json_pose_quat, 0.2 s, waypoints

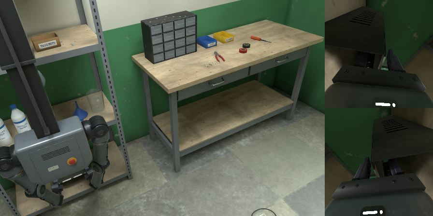R 437 -107 203, 97 23 -2, -2 0 -100, 50. L 435 113 204, 97 -23 -1, 1 0 100, 50. Base. Camera -1199 -103 1781, 75 -34 -57, -45 -89 -7
{"right": {"position": [0.437, -0.107, 0.203], "rotation": [0.553, -0.558, 0.443, -0.432], "gripper": 0.050}, "left": {"position": [0.435, 0.113, 0.204], "rotation": [0.552, 0.555, 0.442, 0.437], "gripper": 0.050}, "base": [0.000, 0.000, 0.000]}

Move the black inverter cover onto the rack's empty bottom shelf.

{"right": {"position": [0.430, -0.111, 0.203], "rotation": [0.552, -0.559, 0.443, -0.432]}, "left": {"position": [0.426, 0.114, 0.204], "rotation": [0.552, 0.555, 0.443, 0.437]}}
